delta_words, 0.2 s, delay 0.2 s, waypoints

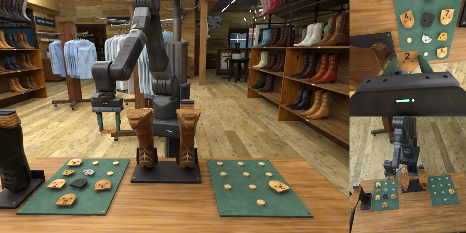R -260 303 873, 0 100 0, -100 0 3, 57. Base. Camera 1209, 0 28 96, 100 1 0

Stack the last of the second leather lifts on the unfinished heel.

R right 35 up 94 away 17 cw 1 tipright 1 close 10 B500500500
